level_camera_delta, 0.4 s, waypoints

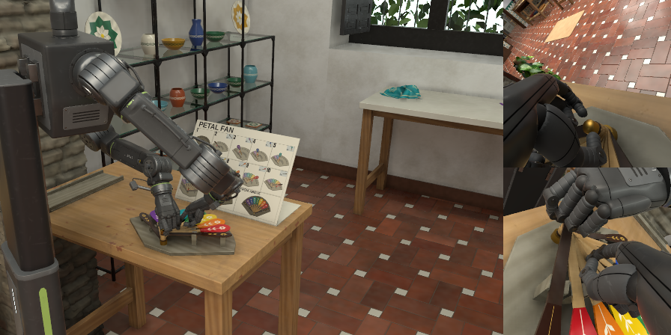R -157 755 1429, -4 100 1, -93 -4 36, 0, tips 27 66 79, 24 93 102, 4 34 54, -8 31 49, -19 32 45. L -248 750 1394, 0 100 0, -41 0 91, 12, tips 15 -22 91, 14 -57 91, 6 -36 62, -8 -34 55, -18 -33 50. Base. Camera 1639, 1 36 93, 100 -2 0

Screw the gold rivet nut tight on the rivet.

R500502500500500499500t501499500i499497501m500500500r500500501l500500500 L500499500500500500493t500495500i501505500m500500500l500500500 B500500500
